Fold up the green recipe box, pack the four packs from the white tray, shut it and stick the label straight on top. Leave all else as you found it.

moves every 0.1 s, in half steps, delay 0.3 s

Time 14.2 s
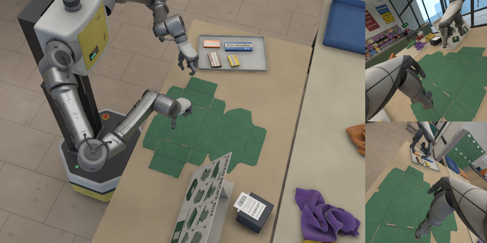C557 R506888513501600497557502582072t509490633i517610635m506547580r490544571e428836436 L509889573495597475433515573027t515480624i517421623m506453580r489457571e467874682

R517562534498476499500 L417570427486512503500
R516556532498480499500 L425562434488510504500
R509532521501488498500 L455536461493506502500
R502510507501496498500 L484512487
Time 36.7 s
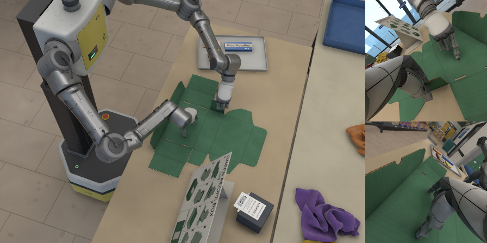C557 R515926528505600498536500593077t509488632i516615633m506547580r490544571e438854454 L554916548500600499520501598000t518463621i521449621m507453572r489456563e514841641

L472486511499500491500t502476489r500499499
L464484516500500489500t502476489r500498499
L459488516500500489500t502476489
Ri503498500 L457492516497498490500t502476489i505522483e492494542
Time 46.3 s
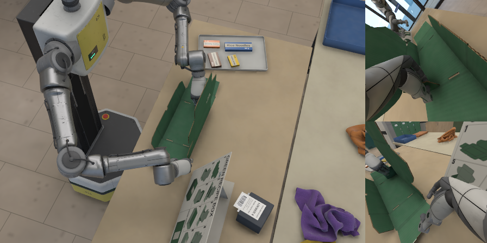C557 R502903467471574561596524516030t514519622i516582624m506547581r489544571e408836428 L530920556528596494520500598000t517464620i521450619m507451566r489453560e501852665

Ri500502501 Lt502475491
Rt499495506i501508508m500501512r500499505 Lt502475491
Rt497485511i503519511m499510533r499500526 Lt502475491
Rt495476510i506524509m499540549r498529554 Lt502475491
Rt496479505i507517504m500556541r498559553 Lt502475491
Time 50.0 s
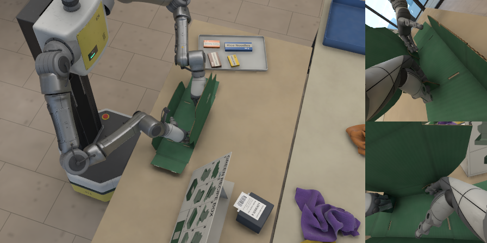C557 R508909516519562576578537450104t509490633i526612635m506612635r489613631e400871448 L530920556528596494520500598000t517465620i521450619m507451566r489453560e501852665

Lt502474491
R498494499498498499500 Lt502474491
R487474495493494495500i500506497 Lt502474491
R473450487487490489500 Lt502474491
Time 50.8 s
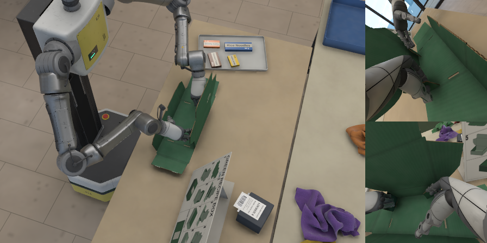C557 R503900513522566572583527450104t509490633i525613635m506612635r489613631e395868444 L530920556528596494520500598000t517465620i521450619m507451566r489453560e501852665

R431496456491518469500e364532539 Lt502474491
R430506453491520469500 Lt502474491
R429514455490522470500 Lt502474491
R431524458491522473500 Lt502474491
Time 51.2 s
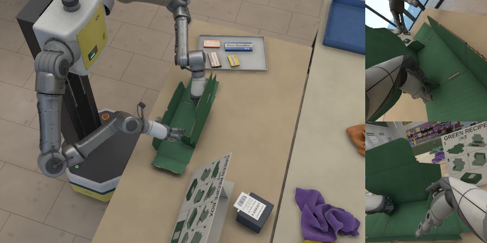C557 R491893504543565563581504441104t509490633i525612635m506612635r489613631e371872448 L530920556528596494520500598000t517465620i521450619m507451566r489453560e501852665

R439542463492524476500 Lt502474491
R455558467493524480500 Lt502474491
R481572478492518486500 Lt502474491
R506578485492512488500 Lt502474491
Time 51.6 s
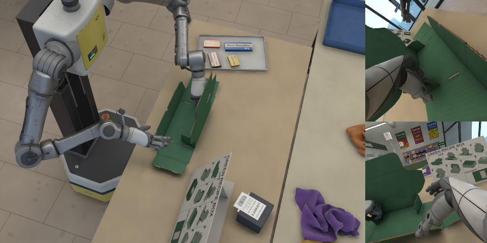C557 R478897494564558550570484430104t509490633i525613634m506612635r488613631e344880468 L530920556528596494520500598000t517465620i521450619m507451566r489453560e501852665

R521572489493510491500 Lt502474491
R530558488496510494500 L498532506t502474490
R541532484 Lt502474490
R551510479500504500500e548514482 Lt502474491
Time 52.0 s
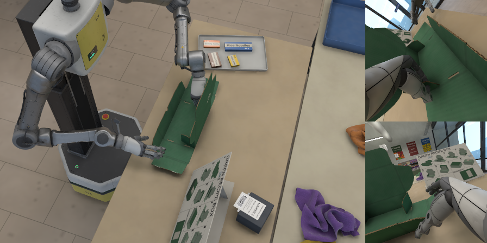C557 R477912490574554540560474425104t509490633i525613634m506612635r488613631e339890495 L530920556528596494520500598000t517465620i521450619m507451566r489453560e501852665

R556498479501502503500e550508459 Lt502474491
R556496483501502503500e551508464 Lt502474491
R556494498504500501500e551510473 Lt502474491
R556494511e550510481 Lt502474490
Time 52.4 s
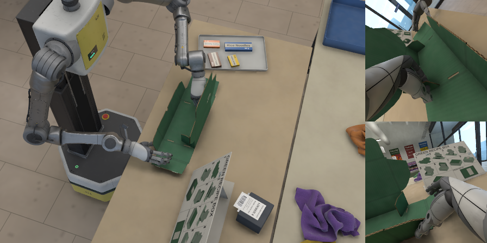C557 R487915486575554538558473423104t509489633i525613634m506612635r488613631e349894496 L530920556528596494520500598000t517465620i521451619m507451566r489453560e501852665

R553494523503498499500 Lt502474490
R549496530503496499500 Lt502474490
R540496539503494499500t500503501 Lt502474491
R533496547503492499500 Lt502474491
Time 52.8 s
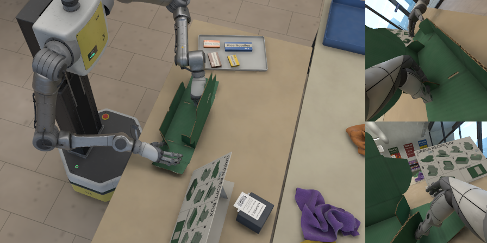C557 R498914487575553540558475423104t509488633i525613634m506612635r488613631e360896491 L530920556528596494520500598000t517465620i521450619m507451566r489453560e501852665

R523500550501490498500 Lt502474491
R515502549499490497500 Lt502474490
R507504548499492497500 Lt502474490
R502504546499492497500 Lt502474490
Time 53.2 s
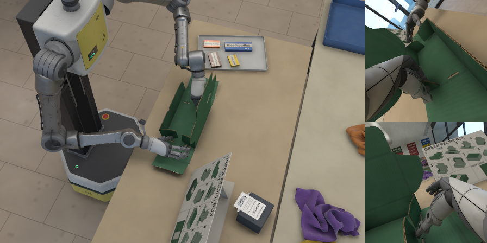C557 R505914497573552545563476426104t509491634i525613634m506612635r488613631e366898492 L530920556528596494520500598000t517465620i521450619m507451566r489453560e501852665

R494506536498492499500t500498499 Lt502474491
R491506529498494499500 Lt502474491
R490506526498496499500i500499501 Lt502474490
R493506523498496499500t500497499i500496502 Lt502474490
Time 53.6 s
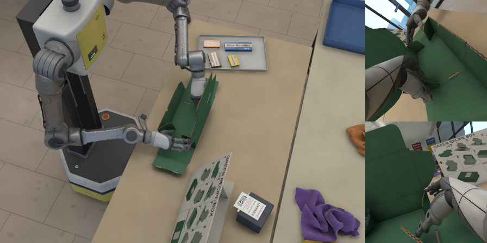C557 R506914506571551549567474430104t509492634i525614634m506612635r488613631e367899496 L530920556528596494520500598000t517465620i521450619m507451566r489453560e501852665

R497504514 Lt502474490
Ri500496501 Lt502474490
Rt500498499 Lt502474490
Lt502474490
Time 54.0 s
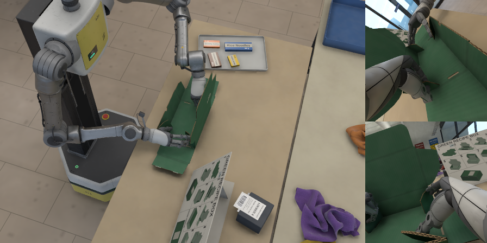C557 R504915510570551549568472432104t509491633i525613635m506612635r488613631e365899499 L530920556528596494520500598000t517465620i521450619m507451566r489453560e501852665

Ri501503499 Lt502474490
Rt500499499i501505498 Lt502474490
Rt500501500i501507498 Lt502474490
Rt500502501i501507498 Lt502474490
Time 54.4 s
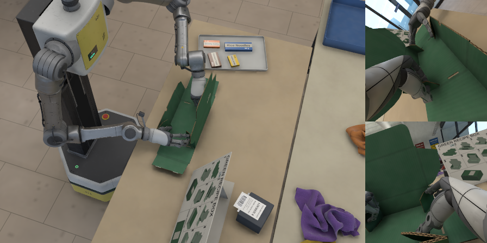C557 R504915510570551550568472432104t509490632i524607637m506612635r488613631e365899498 L530920556528596494520500598000t517465620i521450619m507451566r489453560e501852665

Rt500503501i501507498 Lt502474490
R497484490503502499500t500503501i501504498 Lt502474490
R494462476506504500500e492490460 Lt502474490
R491444462506504500500i500501500e493480429 Lt502474490
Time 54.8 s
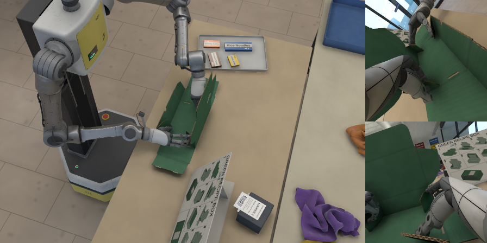C557 R504915510570551550568472432104t509492633i525613635m506612635r488613631e365899498 L530920556528596494520500598000t517465620i521450619m507451566r489453560e501852665

R493434452506502502500i499501500e498472407 Lt502474490
R494434440502500505500t500498500e501458387 Lt502474490
R491440430499496508500t499496500e503442372 Lt502474490
R484460414494494510500e490428376 Lt502474490
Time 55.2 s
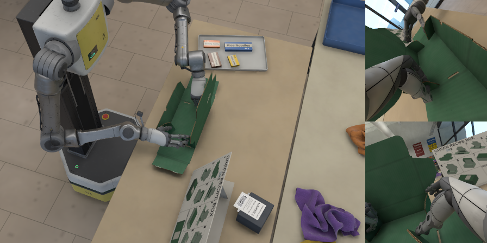C557 R502905503571550550567476430103t509494633i525613635m506612635r488613631e364896486 L530920556528596494520500598000t517465620i521450619m507451566r489453560e501852665

R476488403492494510500e478424391 Lt502474490
R470506396492494510500e470422407 Lt502474490
R468512395493494512500e470420417 Lt502474490
R469516398493494512500e473422432 Lt502474490
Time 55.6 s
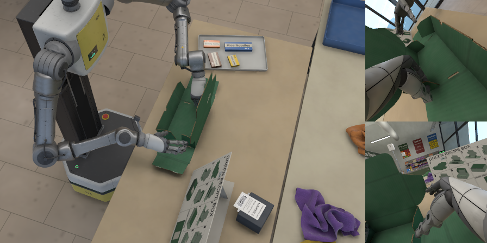C557 R499897486566556551570478432104t509490633i525612635m506612635r488613631e362882461 L530920556528596494520500598000t517465620i521450619m507451566r489453560e501852665

R469524404492494510500e478432446 Lt502474490
R473548421493496506500 Lt502474490
R481574443 Lt502474490
R491584469499500502500 Lt502474490
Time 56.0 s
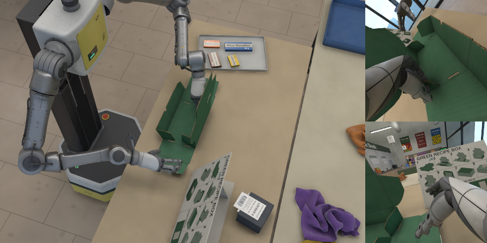C557 R491901464559563551575480437104t509490633i524612635m506612635r488613631e357866446 L530920556528596494520500598000t517465620i521450619m507451566r489453560e501852665

R498574489 Lt502474490
R503554508497502503500 Lt502474490
R508534523494502504500 Lt502474490
R512516535492500505500 Lt502474490
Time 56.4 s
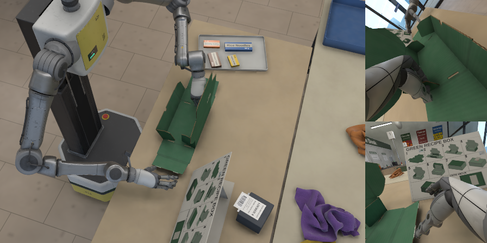C557 R489917456558564551576481438104t509490633i524612635m506612635r488613631e356870450 L530920556528596494520500598000t517465620i521451619m507451566r489453560e501852665

R516504543489500506500 Lt502474490
R518498548486500509500 Lt502474490
R520498548482500512500 Lt502474491
R520498548479500515500 Lt502474490
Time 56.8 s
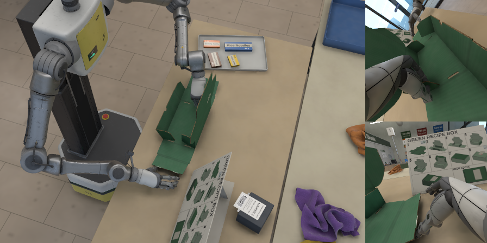C557 R491921462556569547576480439104t509490633i524612635m506612635r488613631e359875453 L530920556528596494520500598000t517465620i521451619m507451566r489453560e501852665

R522498549476500517500e545490479 Lt502474490
R522498549478500517500e550492481 Lt502474490
R520498548479502515500e551500490 Lt502474490
R514498536486502509500 Lt502474491
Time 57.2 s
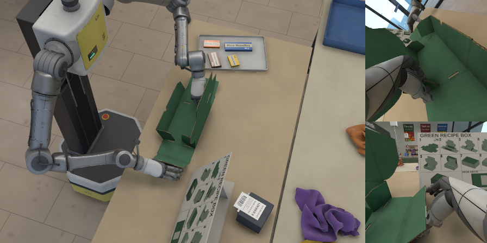C557 R494921471548580536578479442104t509490633i524612635m506612635r488613631e365874451 L530920556528596495520500598000t517465620i521450619m507451566r489453560e501852665

R508500518494500504500 Lt502474491
L498530506t502474491
Lt502474490
Lt502474490
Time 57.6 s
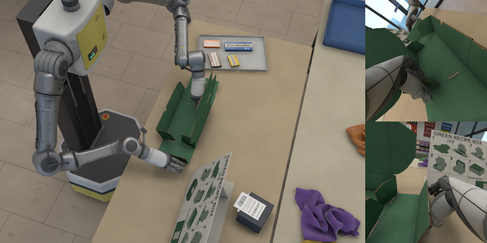C557 R496921476542586527580479444104t509490633i524612635m506612635r488613631e372873449 L530920556528596495520500598000t517465620i521451619m507451566r489453560e501852665

R504490512 Lt502474490
R505476515503498497500 Lt502474491
R507468520504496495500 Lt502474491
R508470523504494495500 Lt502474491
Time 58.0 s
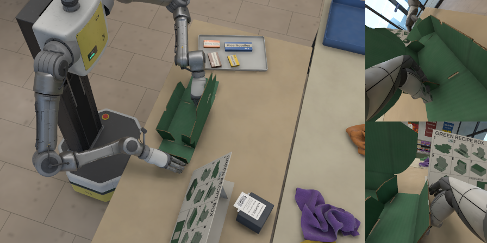C557 R496921476542587528580479444104t509490633i524612635m506612635r488613631e372873448 L530920556528596495520500598000t517465620i521451619m507451565r489453560e501852665

R507470526503494493500t500501500 Lt502474491
R506472528502494490500 Lt502474490
R505474532502494490500t500502500 Lt502474491
R504476529502496490500 Lt502474491
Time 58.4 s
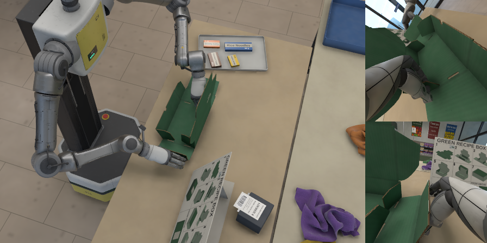C557 R497914479543585531583477449104t509489633i524612635m506612635r488613631e373870445 L530920556528596494520500598000t517465620i521451619m507451565r489453560e501852665

R504478529500496489500t500501500 Lt502474491
R505482532500494489500t500502500i501501500 Lt502474491
R505484532499492487500t500502500e496516516 Lt502474490
R504486534499490485500 Lt502474490
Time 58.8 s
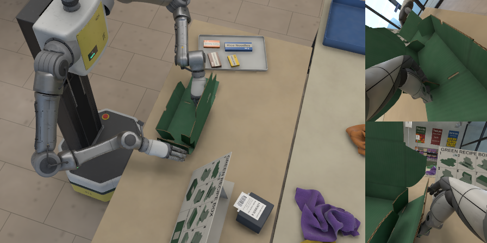C557 R498909485547582533583471453104t509492633i524612635m506612635r488613631e372872447 L530920556528596494520500598000t517465620i521451619m507451565r489453560e501852665

R501490535500488483500t500501500i501500500 Lt502474491
R501492535500488483500 Lt502474491
R501494524501490487500 Lt502474491
R500498511i501499500 Lt502474490
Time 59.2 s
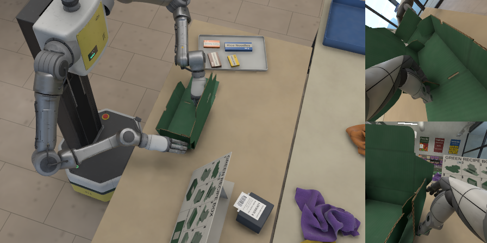C557 R498906492553577536583462459103t509494633i525613635m506612635r488613631e370875451 L530920556528596494520500598000t517465620i521451619m507451565r489453560e501852665

R500500504 Lt502474490
Lt502474491
Ri500499501 Lt502474491
Lt502474491
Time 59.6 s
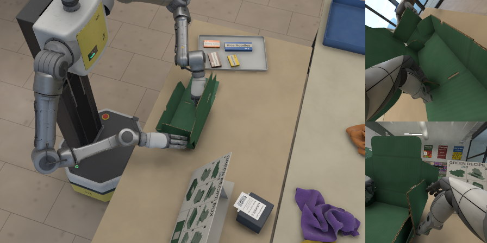C557 R498905495555574539583458463102t510495633i525613634m506612635r488613631e368878454 L530920556528596494520500598000t517465620i521451619m507451565r489453560e501852665

Lt502474490
Lt502474490
Lt502474491
Ri499499500 Lt502474491
Lt502474491
Lt502474490
Lt502474490
Ri500501500 Lt502474491
Lt502474491
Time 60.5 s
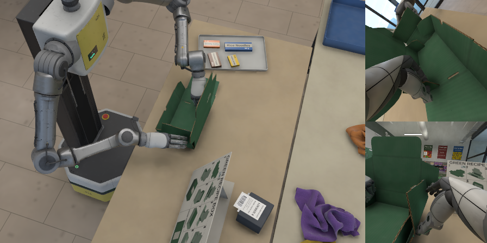C557 R498905495555574539583458463101t510495633i524612635m506612635r488613631e368878454 L530920556528596494520500598000t517465620i521451619m507451565r489453560e501852665

Lt502474491
Lt502474490
Lt502474490
Lt502474491
Lt502474491
Lt502474491
Lt502474490
Lt502474490
Lt502474491
Lt502474491
Lt502474491
Lt502474490
R496498505501500496500 Lt502474490
R481494516504494489500 Lt502474491
R466492527505490481500 Lt502474491
R457492533506490479500 Lt502474491
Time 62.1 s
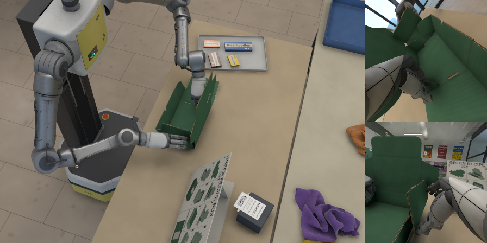C557 R498905495555574539583458463102t510495633i524613635m506612635r488613631e367878455 L530920556528596494520500598000t517465620i521451619m507451565r489453560e501852665

R455494532506490479500 Lt502474491
R456498530505492483500 Lt502474491
R457504528504496484500t500497500 Lt502474490
R459504529501500486500t499496500i501499500 Lt502474490
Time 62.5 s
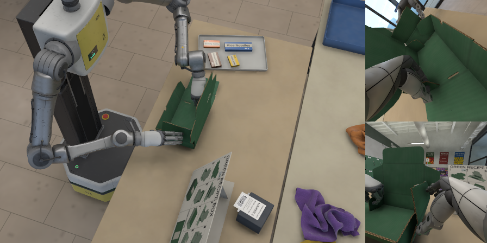C557 R491902500561565545579448467102t509494633i524613635m506612635r488613631e355885468 L530920556528596494520500598000t517465620i521451619m507451565r489453560e501852665

R467504534501502487500 Lt502474491
R489504545497506490500 Lt502474491
R511504549496510494500i501499501 Lt502474490
R528504543494512498500 Lt502474490
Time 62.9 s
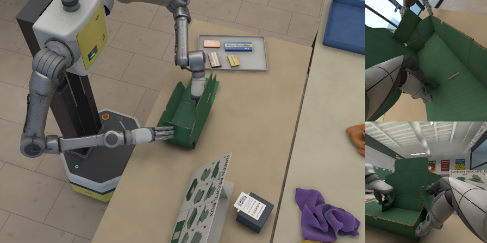C557 R482902506567557547573440467104t509491633i524613635m506612635r488613631e344890487 L530920556528596494520500598000t517465620i521451619m507451565r489453560e501852665

R537504532493510502500 Lt502474490
R546504524491510507500 Lt502474490
R552506520490510513500e555512474 Lt502474490
R555508519486514520500i500498500e568508447 Lt502474490
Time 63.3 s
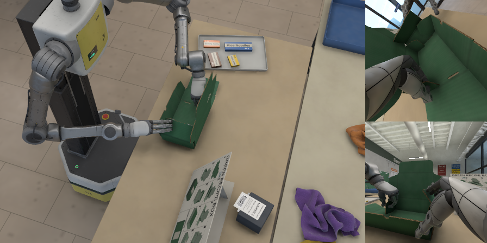C557 R485903515573555541569437464104t509490633i525613635m506612635r488613631e347895502 L530920556528596494520500598000t517465620i521451619m507451565r489453560e501852665

R551512522480518529500i500499500 Lt502474490
R549516528471520542500i499501500 Lt502474490
R545520528466518555500m500499501 Lt502474490
R538526523466512566500 Lt502474490
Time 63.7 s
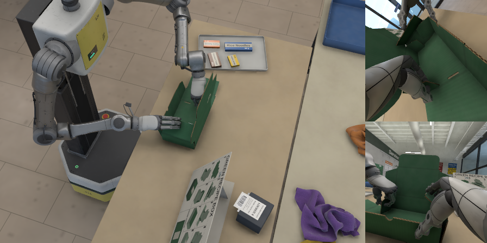C557 R495905519569566529572441463104t509489633i525611635m506614635r488613631e361897495 L530920556528596494520500598000t517465620i521451619m507451565r489453560e501852665

R528530517471508575500m500498501 Lt502474490
R517532511474500578500t500503501m500497501 Lt502474490
R506532502478494577500 Lt502474490
R495534490484490575500t500503501m500499500 Lt502474491
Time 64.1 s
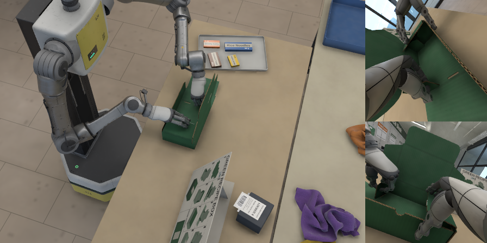C557 R502910523540591504586464465104t509488632i525612635m506615635r488613631e390898490 L530920556528596494520500598000t517465620i521451619m507451565r489453560e501852665

R489532483487488566500r500496501 Lt502474491
R492520486493492540500m500501500 Lt502474491
Rm500501500r499495502 Lt502474490
Rr498495502 Lt502474490
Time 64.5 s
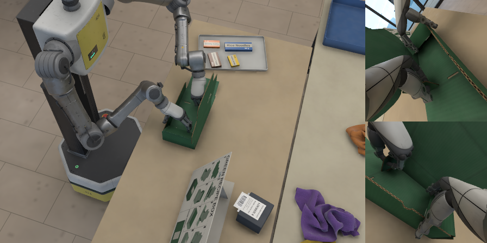C557 R501917522490599490595507471104t509489633i525612635m507612636r489616630e412895493 L530920556528596495520500598000t517465620i521451620m507450565r489453560e501852665

Rt500504501 Lt502474490
R498506493504500501500t500503501i500499501m500499500 Lt502474491
R489504483504488501500t500501501i500496501m500495500r498493501 Lt502474491
R477504472501472503500i500492500m500492499r499490500e472494446 Lt502474491
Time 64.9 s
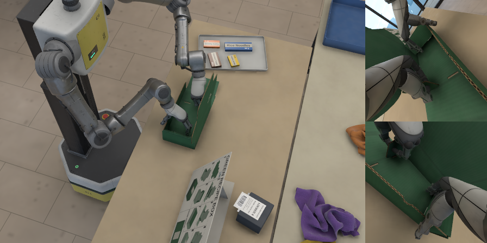C557 R500918521480597487595516473104t509489633i525612635m507613636r490615631e414894494 L530920556528596495520500598000t517465620i521451620m507450565r489453560e501852665

R468502466499458504500i500491500m500490500r498487500 Lt502474490
R467502470495448502500t500499500m500490500r498487500 Lt502474490
R470504471493442497500i501494499m500489500r498486501 Lt502474491
R475508471490438492500i500492500m500489500r498485501 Lt502474491
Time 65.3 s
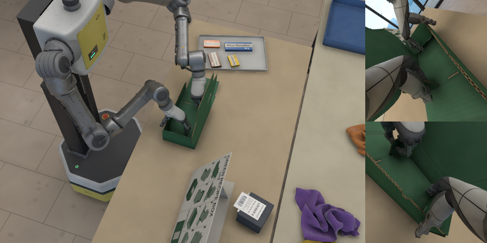C557 R497918518481597484598517487098t509491633i524605637m507606635r491610631e410893485 L530920556528596494520500598000t517465620i521451620m507450565r489453560e501852665

R484510468488438487500i500490500m500489500r498485501 Lt502474491
R496510466486438482500i500489500m500489500r498486501 Lt502474491
R507510464485440477500i500489500m500496500r499498501 Lt502474491
R516508463487444472500i500489500m499501500r499503500 Lt502474490
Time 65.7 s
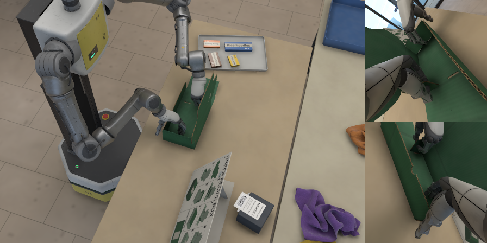C557 R492918512495596471595513529088t509490633i525595636m507593635r490602631e401887468 L530920556528596494520500598000t517465620i521451620m507451565r489453560e501852665

R526506467492450467500i500489500 Lt502474490
R531506469492452465500t500507502i500499500m499497500r499500500 Lt502474491
R534504473494456461500t500510502i499498499m500496499r500499500 Lt502474491
R535500477499462459500t500510502i499499499m500495499 Lt502474491
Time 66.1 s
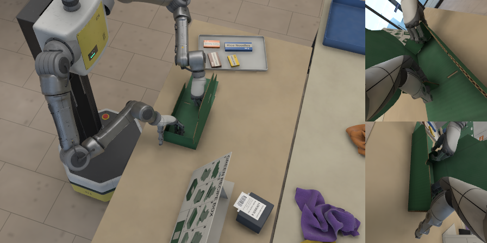C557 R496919506527590465576503565081t509490633i525583636m507591636r489598631e394878454 L530921556528596495520500598000t517465620i521451620m507451565r489453560e501852665

R533498481503468460500t500506501r500499500 Lt502474491
R534498483504472463500t499502500i500497500r500499500 Lt502474490
R533496487504480467500t499501500m500499500 Lt502474490
R529496492506486472500t499502500i500497500r500499500 Lt502474491
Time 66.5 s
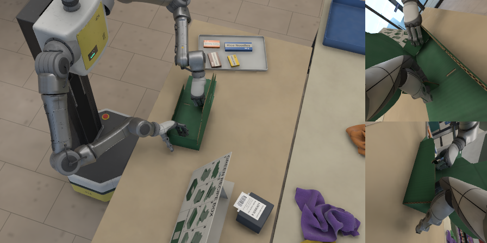C557 R504919501559577475552488584068t510500635i525582635m507587635r489597631e388874448 L530921556528596495520500598000t517465620i521451620m507451565r489453560e501852665

R524496499505492481500t499503500i500496499m500498500r500499500 Lt502474491
R520496504502498488500t499505500r500499500 Lt502474491
R513504505485500501500t499505500i500496500m500498500r500498500 Lt502474491
R507514505465500512500t499505500i499496500m500498500 Lt502474491
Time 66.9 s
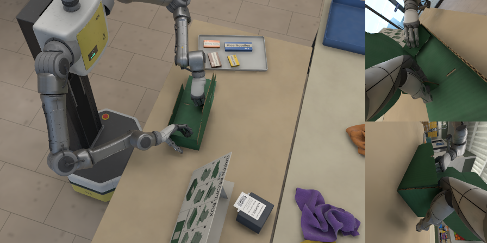C557 R511918500576563486536475590065t510502636i525580635m506586635r489596631e387875450 L530921556528596495520500598000t517465620i521451620m507451565r489453560e501852665

R503512503467500513500t499506500i499495500m500497500r500498500 Lt502474490
Rt499507500i500494499m500497500r500498500 Lt502474490
Rt499507500i500493499m500497500r500498500 Lt502474491
Rt499506499i500491498m500497499r500498500 Lt502474491
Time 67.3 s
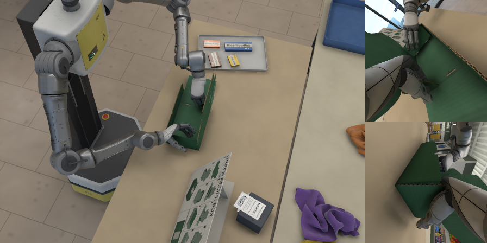C557 R513919500575562478536489593056t511508636i524577635m506583635r489594631e393874449 L530921556528596495520500598000t517465620i521451620m507451565r489453560e501852665

R500504500499502502500t498506499i500490498m500496500r500497500 Lt502474491
Rt498506498i500488497m500496499 Lt502474491
Rt499514497i499478496m500487499r500497500 Lt502474491
Rt499514497i499478496m500487499r500497500 Lt502474491
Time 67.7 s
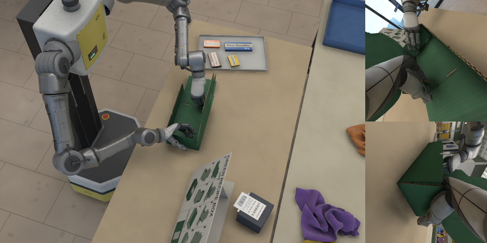C557 R513919500574562476536493593046t513515636i524576635m506579634r489592631e393873449 L530921556528596495520500598000t517465620i521451620m507451565r489453560e501852665

Rt498513497i498478495m500489499r500497500 Lt502474491
Rt498511497i497476493m500491499r500497500 Lt502474491
Rt497511497i496474492m500490498r500496500 Lt502474491
Rt497512497i496474491m500490498 Lt502474491
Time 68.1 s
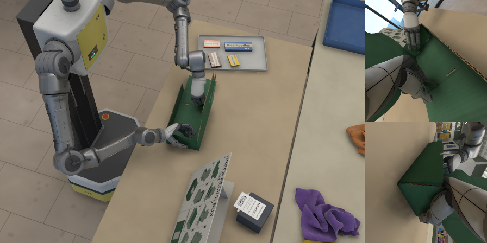C557 R513919500574563477536493593023t515528633i525568636m506567634r489588631e394873448 L530921556528596495520500598000t517465620i521451620m507451565r489453560e501852665

Rt497513496i497475490m499491497r500496499 Lt502474491
Rt497515496i500476490m499492497r500496499 Lt502474491
Rt496516495i503477490r500496500 Lt502474491
R500500496t496517495i501476490m500492497r500497500 L498522506500500504500t502474491
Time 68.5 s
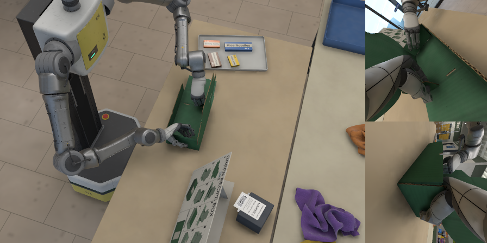C557 R513919501574563477535492593016t515530632i519562636m507562634r489584631e394872448 L530921556528596495520500598000t517465620i521451620m507451565r489453560e501852665

R499498497t495517495i497479491m500493497r500497500 L498514506502500507500t502474491
R498496499t495517494i497479490m500493496r500496500 L500510504503498510500t502474490
R498494499t496522493i495478490m499488496 L501506503503498510500t502474490i504518486
R498492499t495523492i494476490r500496500 L502504501501500509500t502475489
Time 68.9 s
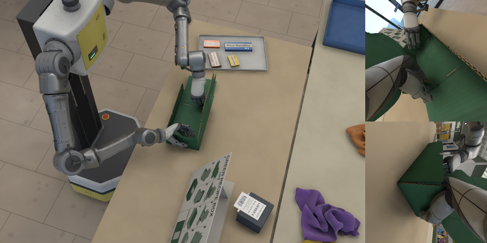C557 R513919500574563477536493593012t516531632i524559636m506559634r489580631e394873448 L530920556527596495520499598000t517465620i521451620m507450565r489453560e502851665

R499490497t495524492i495474489m499488495r500496499 L502502501502500507500t502475490i504519485
Rt495527490m500488494r500496499 Lt502475489
Rt495528490m500488494r500496500 Lt503475489i505520484
R497498501t495529489i493477488r500497500 Lt503475489
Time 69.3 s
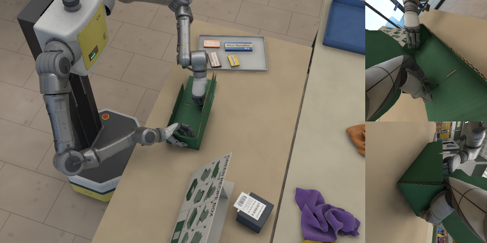C557 R513918500574563476536493593008t516532632i525555636m506557634r489575631e393872448 L530920556523597496520499598000t517464621i521450621m507450566r489453560e504849663

Rt495530489i493476488r500497500 Lt503475489
Rt495529489i493477488r500497500 Lt502475488
Rt493522493i494482492m499491495r500498500 Lt502475488i505520483
Rt492521493r500498500 Lt502476489i504519484
